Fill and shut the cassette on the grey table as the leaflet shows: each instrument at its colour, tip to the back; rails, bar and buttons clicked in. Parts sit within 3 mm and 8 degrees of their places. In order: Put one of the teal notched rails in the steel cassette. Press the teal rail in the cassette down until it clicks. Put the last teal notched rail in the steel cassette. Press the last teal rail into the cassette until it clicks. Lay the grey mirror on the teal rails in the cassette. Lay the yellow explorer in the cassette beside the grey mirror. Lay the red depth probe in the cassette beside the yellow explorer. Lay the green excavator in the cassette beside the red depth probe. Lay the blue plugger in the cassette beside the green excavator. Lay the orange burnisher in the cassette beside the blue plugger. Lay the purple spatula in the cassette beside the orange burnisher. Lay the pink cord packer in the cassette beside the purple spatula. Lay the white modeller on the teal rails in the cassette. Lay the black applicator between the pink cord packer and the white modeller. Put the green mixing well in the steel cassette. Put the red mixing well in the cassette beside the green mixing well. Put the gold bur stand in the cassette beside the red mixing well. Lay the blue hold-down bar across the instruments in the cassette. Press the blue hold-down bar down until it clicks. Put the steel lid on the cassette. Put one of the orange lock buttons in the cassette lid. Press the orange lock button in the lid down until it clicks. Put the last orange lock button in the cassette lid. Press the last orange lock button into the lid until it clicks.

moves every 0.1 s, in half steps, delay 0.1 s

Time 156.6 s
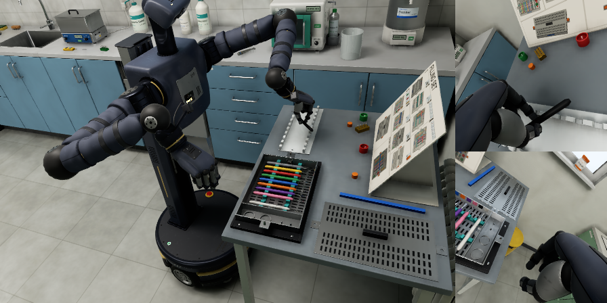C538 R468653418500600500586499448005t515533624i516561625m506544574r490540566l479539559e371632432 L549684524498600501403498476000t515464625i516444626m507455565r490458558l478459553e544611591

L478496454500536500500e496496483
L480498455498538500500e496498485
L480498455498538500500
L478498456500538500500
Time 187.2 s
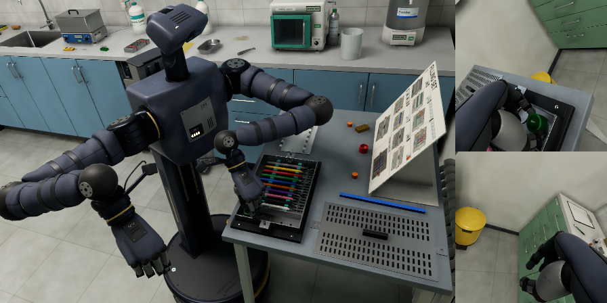C538 R444653359500600500569500427005t515533624i516561625m506544574r490540566l479539559e355633398 L492695429500600499448500585015t515475624i516435625m506455565r490458557l478459552e553647482

hold
L500502500
L500494500
L500488502
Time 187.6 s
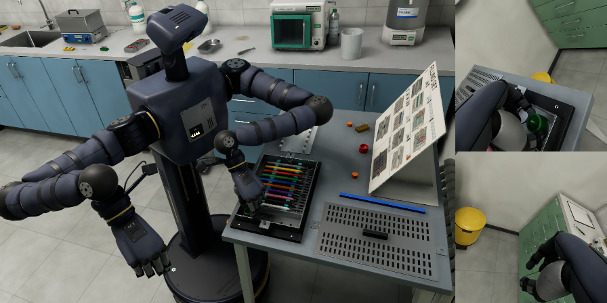C538 R444653358500600500569500427005t515533624i516561625m506544574r490540566l479539559e355633398 L492694429500600500448500585015t515475624i516435626m506455565r490458557l478459552e554646482

L500490502
hold
L500498500
hold
hold
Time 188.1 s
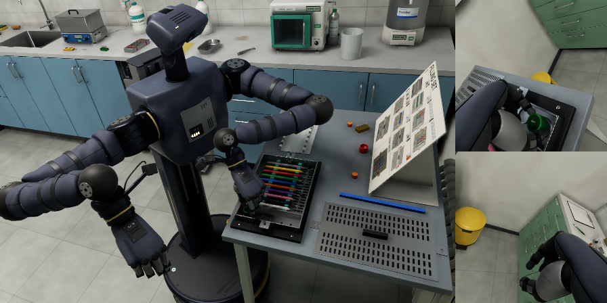C538 R444653358500600500568500427005t515533624i516561625m506544574r490540566l479539559e355633398 L492693429500600500448500585015t515475624i516435626m506455565r490458557l478459552e554646482

L500502502
L499502504
L501502504t502493499
L502504502
L500506500
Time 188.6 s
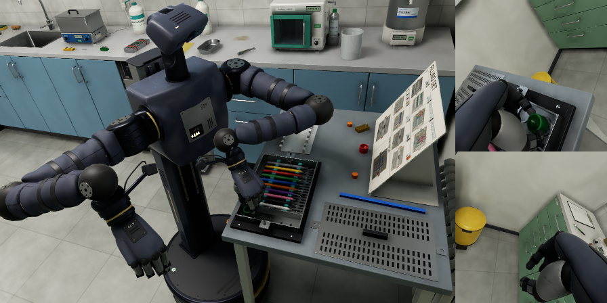C538 R444653358500600500569500427005t515533624i516561625m506544574r490540566l479539559e355633398 L492694429500600500448500585015t516475624i516435626m506455565r490458557l478459552e554646482

L500506500
L498506500
L500506502
L500504502
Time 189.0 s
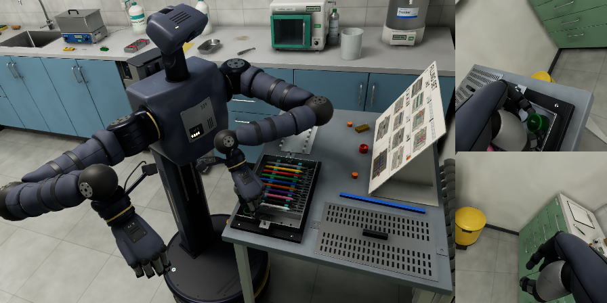C538 R444653358500600500569500427005t515533624i516561625m506544574r490540566l479539559e355633398 L492695430500600500448500585015t516475624i515435626m506455565r490458557l478459552e554647482

hold
hold
Lt500496499i500504499
Lt501500500i500501500
Lt500502500i500498500
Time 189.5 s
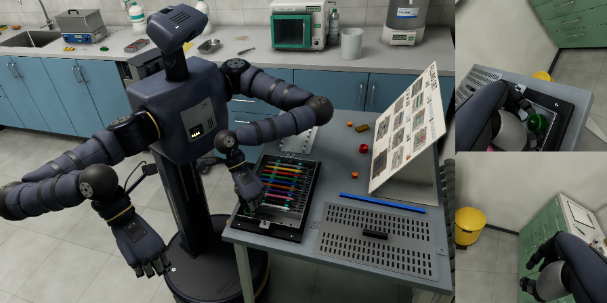C538 R444653358500600500569500427005t515533624i516561625m506544574r490540566l479539559e355633398 L492695430500600500448500585016t515475624i515434626m506455565r490458557l478459552e554647482

Lt500503500i500497500
Lt500504500i500496500
hold
hold
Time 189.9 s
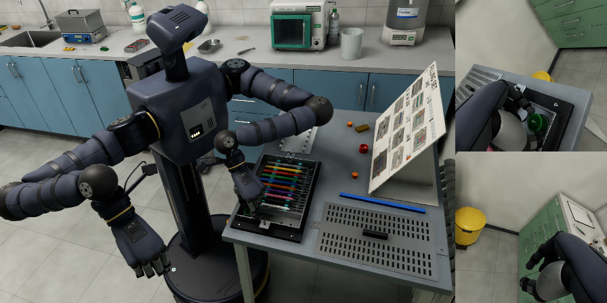C538 R444653358500600500568500427005t515533624i516561625m506544574r490540566l479539559e355633398 L492695430500600500448500585020t515478624i515431626m506455565r490458557l478459552e554647482

L500500500t500503500
Lt501503500
Lt501504501
Li501499500
hold
Lt501504500
L498492500
L498480500e499482496
L503470505t501507500i500494500m500501503r500500502l500501502
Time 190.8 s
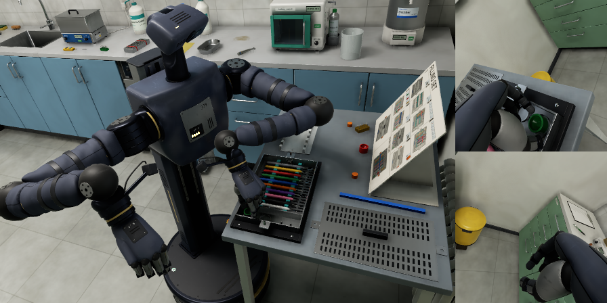C538 R444653358500600500569500427005t515533624i516561625m506544574r490540566l479539559e355633398 L492695429500600500448500585022t515480624i516430626m506455565r490458557l478459552e554647482

L513466510t500507500i499495500m500501506l500501504
L532468519500504500500t499501500m500501507r501503504l500501503
L554472530500510500500t499497500m500500506r500502504
L572480545502516500500r500501503l501500502
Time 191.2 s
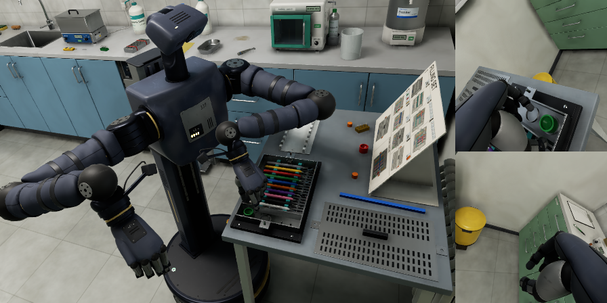C538 R444653358500600500568500427005t515533624i516561625m506544574r490540566l479539559e355633398 L496687432500600499450500587030t516486624i515425626m506457571r490459561l478460555e560642490

L583484552502520500500m500500502r500500502e567486621
L589486553500522500500r500500502e559484638
L591488554500524500500r500500502l500500502e549486653
L589492555500526500500r500500502e532490658
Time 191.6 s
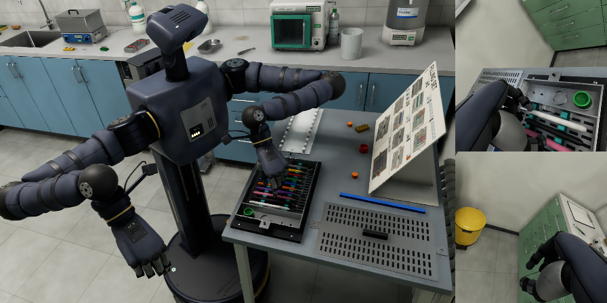C538 R444653358500600500569500427005t515533624i516561625m506544574r490540566l479539559e355633398 L515684443500600500464500593027t515482624i515425626m506457574r490460564l479460557e573638519

L589492555500524500500r500500502l500500502
L591492556500524500500
L591496554500524500500
L591496554500524500500l501501501
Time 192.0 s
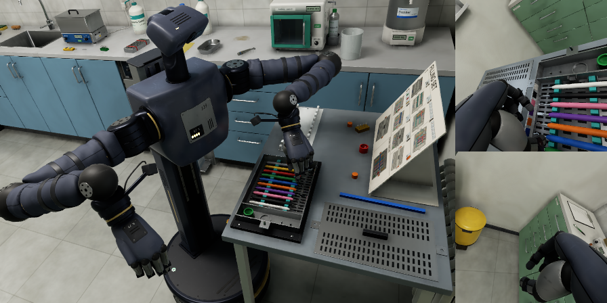C538 R444653358500600500569500427005t515533624i516561625m506544574r490540566l479539559e355633398 L535682456500600500483500598027t515482624i515425626m506457574r490460566l478460559e573638552

L591498554502526500500
L591498556502526500500e469490590
L591498556500524500500
L591500554500524500500
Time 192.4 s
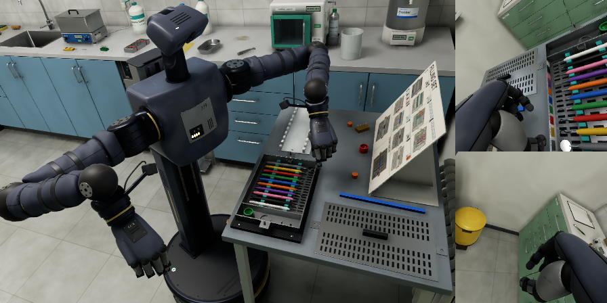C538 R444653358500600500569500427005t515533624i516561625m506544574r490540566l479539559e355632398 L555681468500600500501500600027t515482624i515425626m506457574r490460566l479461560e566636573

L591500554500526500500
L591500554500526498500
L589502555500526498500
L587504553500526500500
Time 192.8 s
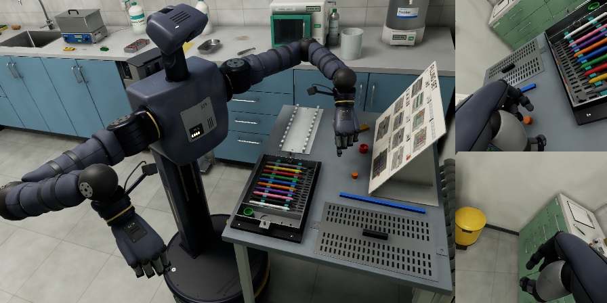C538 R444653358500600500569500427005t515533624i516561625m506544574r490540566l479539559e355632398 L576682480500600500520500598027t515482624i515425626m506457574r490460566l479461560e562636580

L586506551500524500500
L576506545500520498500
L563506537502514498500
L546508529
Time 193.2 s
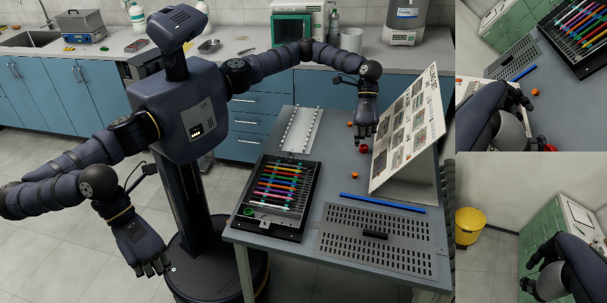C538 R444653358500600500569500427005t515533624i516561625m506544574r490540566l479539559e355632398 L593683490500600499535501594027t515482624i515425626m506457574r490460566l479461560e563637578

L532510519500502500500
L519508511
hold
hold
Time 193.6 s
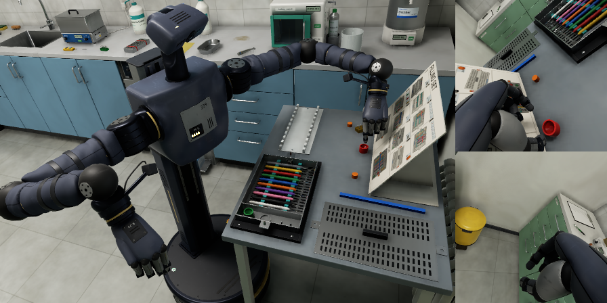C538 R444653358500600500568500427005t515533624i516561625m506544574r490540566l479539559e355632398 L600684494500600500537500593027t515482624i515425626m506457574r490460566l479461560e564638577

hold
L498514500500502498500
L496528501
L495534503
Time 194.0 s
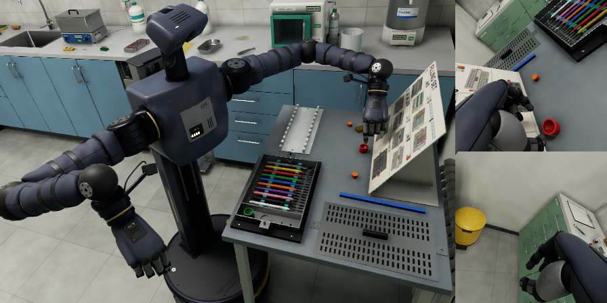C538 R444653358500600500568500427005t515533624i516561625m506544574r490540566l479539559e355632398 L599686494500600500538500593027t515482624i515425626m506457574r490460566l479461560e564638577

L498534502
L498532502
L500528500
L500522500e505496497
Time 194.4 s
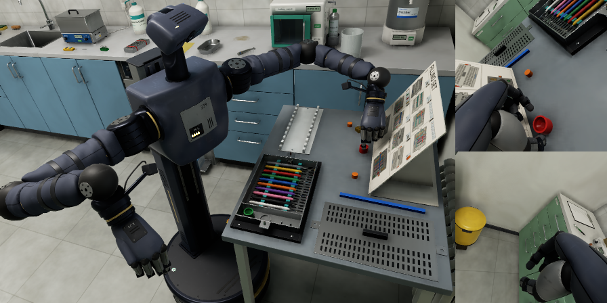C538 R444653358500600500569500427005t515533624i516561625m506544574r490540566l479539559e355632398 L599694494501600500538500592027t515482624i515425626m506457574r490460566l479461560e564639578

L500518500
hold
hold
hold
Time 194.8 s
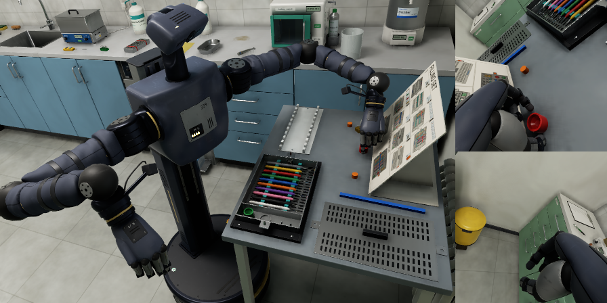C538 R444653358500600500569500427005t515533624i516561625m506544574r490540566l479539559e355632398 L599697494501600500538500592027t515482624i515425626m506457574r490460566l479461560e564639577

L500500500t500495501i500506500
hold
Lt500496500i500506499
Lt500495500i500506500
Lt500494500i500506500
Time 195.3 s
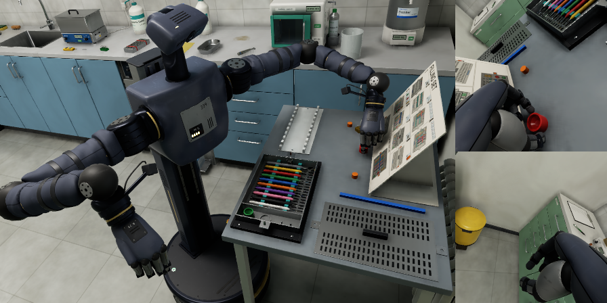C538 R444653358500600500569500427005t515533624i516561625m506544574r490540566l479539559e355632398 L599697494501600500538500592020t515478625i515430626m506457574r490460566l479461560e564639577

Li500504500
Lt500499499
Lt500495498i501506498m500500499r500500499l500499499
Lt500493498i501508498m500500497r500500497l500500497
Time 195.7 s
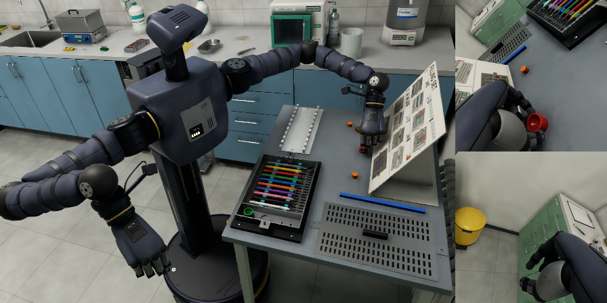C538 R444653358500600500569500427005t515533624i516561625m506544574r490540566l479539559e355632398 L599697494501600500538500593015t515475625i515433626m506457574r490460566l479461560e564639577

hold
Lt501492499m500500497r500500497l501500497
Lm500500497r500500497l501499497
Lm500500497
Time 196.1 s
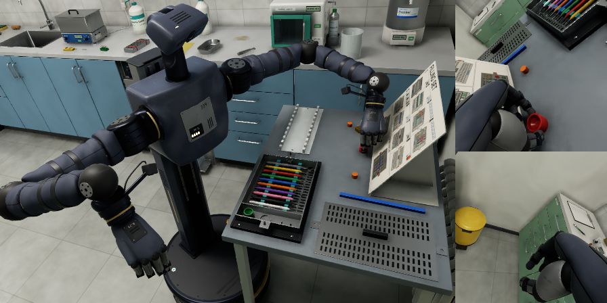C538 R444653358500600500568500427005t515533624i516561625m506544574r490540566l479539559e355632398 L599697494501600500538500593014t515475624i516434625m507456570r490460563l479461557e564639577

Lm500500497r500500497l500500498
Lm500500497r500500497l500500498
L500492500
L500480500m500499498r500499498l500499498
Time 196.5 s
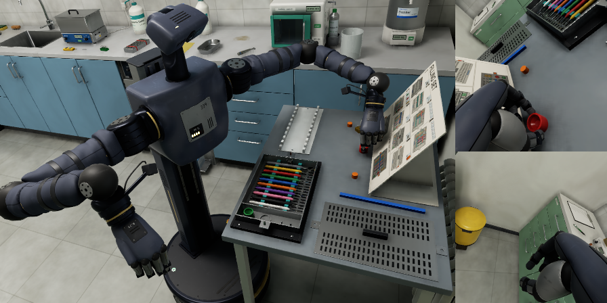C538 R444653358500600500568500427005t515533624i516561625m506544574r490540566l479539559e355632398 L599697494501600500538500593014t515475625i515434625m507456567r490460559l479460554e564639577

L500464500
L500450500502500500500
L493450495m500500499r499498499l500499500
L480462485500498500500
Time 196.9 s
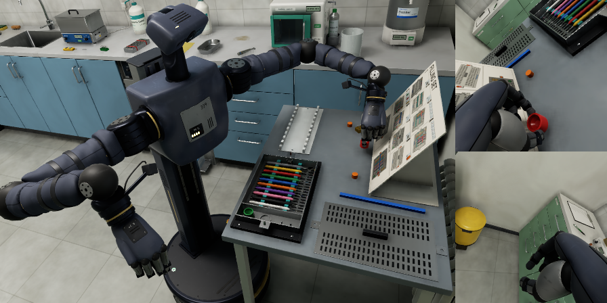C538 R444653358500600500568500427005t515533624i516561625m506544574r490540566l479539559e355632398 L599688494501600500538499593015t515475625i515434625m507455565r490459558l479459552e564637578

L463476474500490500500
L447482462500480500500
L434486452500472500500
L429488447500466500500
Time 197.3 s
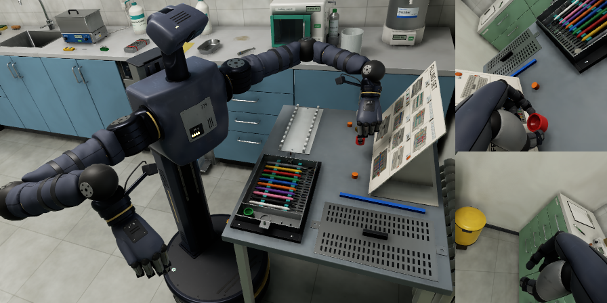C538 R444653358500600500569500427005t515533624i516561625m506544574r490540566l479539559e355632398 L589683488501600501528499596015t515475625i515434625m507456564r490458557l478459552e563637579

L429490447500464502500
L429494447498462502500
L427496447498462500500
L427496447500462500500
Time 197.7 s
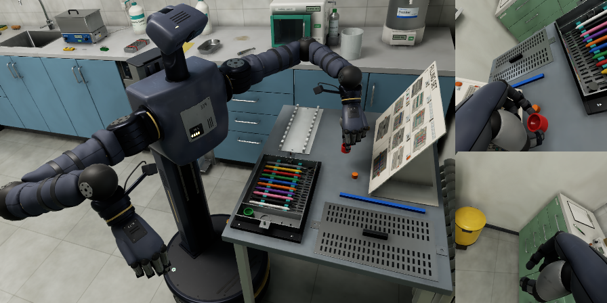C538 R444653358500600500568500427005t515533624i516561625m506544574r490540566l479539559e355632398 L574681476500600501500499600015t515475625i515434625m507456564r490458557l478459552e564637577

L429496447500462500500e525496451
L429496447500462500500e531492440
L427498447500462500500
L427500447500462500500
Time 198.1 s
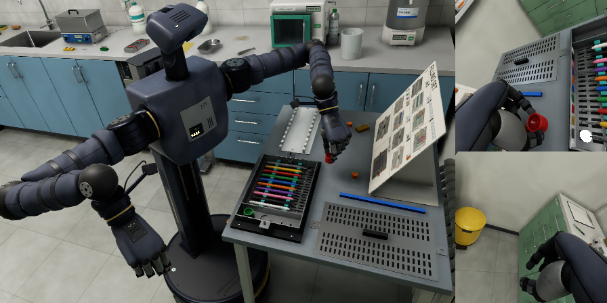C538 R444653358500600500568500427005t515533624i516561625m506544574r490540566l479539559e355632398 L559680466501600501476499597015t515475625i515434625m507456564r490458557l478459552e568636568

L429500447498462502500
L429500447498460502500
L427500447500462500500
L427502445500462500500e497492350
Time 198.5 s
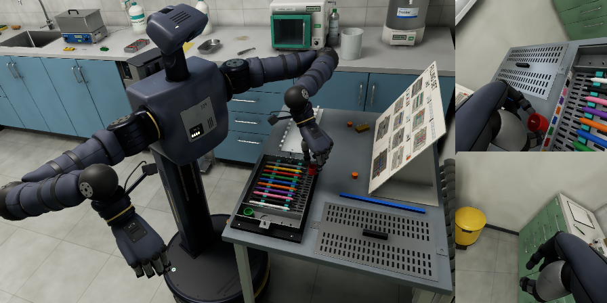C538 R444653359500600500568500427005t515533624i516561625m506544574r490540566l479539559e355632398 L541680453500600500446500584015t515475625i515434625m507456564r490458557l478459552e575637536

L429502445500462500500
L429502447500462500500
L427504449500462500500e454484360
L427506449500462500500e444456371
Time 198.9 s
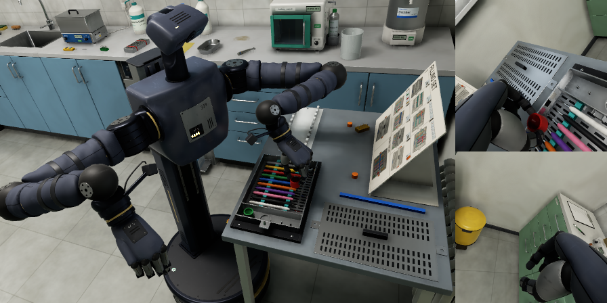C538 R444653358500600500568500427005t515533624i516561625m506544574r490540566l479539559e355633398 L528681442500600500427500568015t515475625i515434625m507456564r490458557l478459552e571636512

L429506449500464500500e432442383
L431508450502468500500e428446399
L440508455500474500500e431456419
L451512465500484500500e442470441
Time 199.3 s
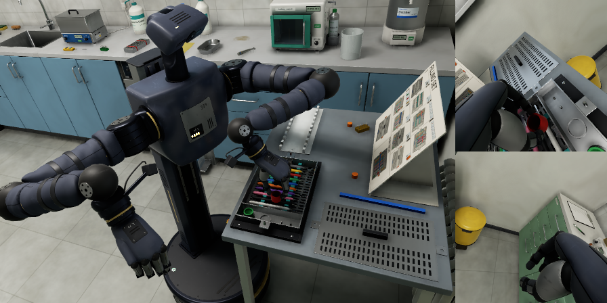C538 R444653358500600500568500427005t515533624i516561625m506544574r490540566l479539559e355632398 L510683429500600501410500543015t515475625i515434625m507456564r490458557l478459552e553623481

L465520477500492500500e457476461
L484530488e473486478
L497534495
L500530500
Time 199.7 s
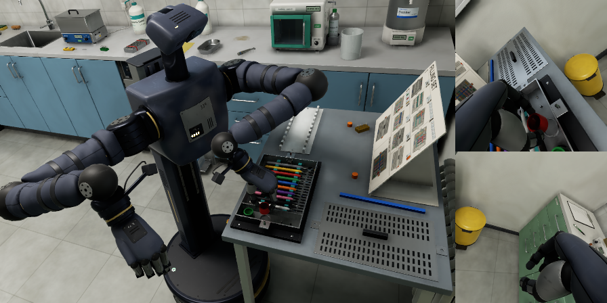C538 R444653358500600500569500427005t515533624i516561625m506544574r490540566l479539559e355632398 L504688425500600501407500538015t515475625i515434625m507456564r490458557l478459552e546621475

L500522502
hold
hold
hold
